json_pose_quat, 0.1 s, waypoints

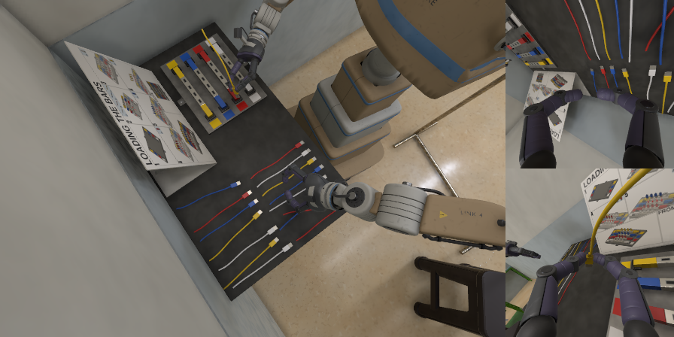R 494 -88 148, 75 66 -12, 49 -66 -57, 7, tips 0 -12 145, 0 11 146. L 495 237 147, 40 -49 -77, 17 87 -46, 19, tips 0 18 130, 0 -18 130. Base. Camera 629 321 860, -11 -22 -97, -91 42 0
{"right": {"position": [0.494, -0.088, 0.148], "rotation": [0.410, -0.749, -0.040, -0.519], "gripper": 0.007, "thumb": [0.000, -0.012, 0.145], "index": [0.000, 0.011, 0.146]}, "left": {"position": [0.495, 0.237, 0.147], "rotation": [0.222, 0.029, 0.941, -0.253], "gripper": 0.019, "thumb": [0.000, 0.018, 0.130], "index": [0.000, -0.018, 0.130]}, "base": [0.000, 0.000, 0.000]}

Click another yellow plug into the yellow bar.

{"right": {"position": [0.532, -0.123, 0.130], "rotation": [0.241, -0.807, -0.056, -0.536], "gripper": 0.000, "thumb": [0.000, 0.011, 0.132], "index": [0.000, -0.024, 0.124]}, "left": {"position": [0.533, 0.301, 0.118], "rotation": [0.229, -0.067, 0.966, -0.100], "gripper": 0.020, "thumb": [0.000, 0.019, 0.130]}, "base": [0.000, 0.000, -0.001]}
